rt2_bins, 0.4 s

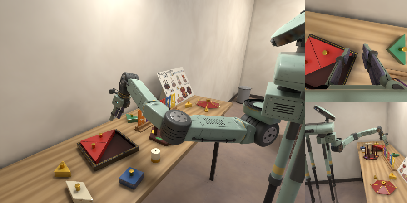R 896 146 112, 45 6 -89, 11 -99 -1, 36. Base. Camera 230 751 517, 53 -78 -34, -83 -56 0

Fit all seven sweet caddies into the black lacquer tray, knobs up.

0 136 67 125 128 124 41 179 128 128 128
